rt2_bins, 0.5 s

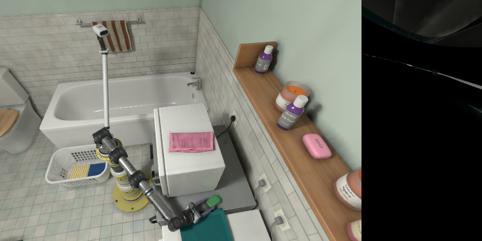R 629 -393 874, 82 44 -37, -52 84 -15, 48. Camera 446 -668 1953, 4 64 -77, 100 -6 1

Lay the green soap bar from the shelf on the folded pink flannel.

0 107 129 130 125 135 128 109
